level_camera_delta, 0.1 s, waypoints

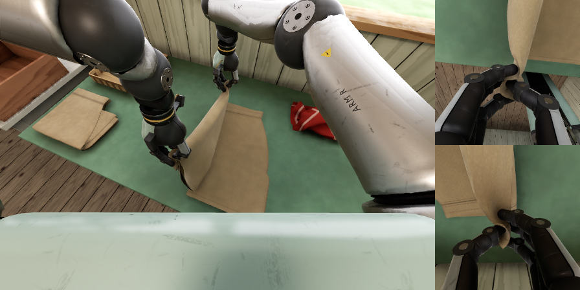R 31 485 560, 0 100 -1, -94 0 34, 2, tips 0 -11 144, 23 -4 144, 0 9 147, -23 -3 143. L -116 400 196, -4 99 -9, 94 0 -35, 0, tips 0 6 143, 23 5 143, 0 -12 149, -23 8 140. Base. Head 0 60. Camera 620, 0 87 49, 100 0 0

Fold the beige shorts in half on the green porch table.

R500500498500500500498t500524486i500493496m500481492r500494497 L500500500501500500499t500478487i500506497m500521491r500501499 B500499500 E504499
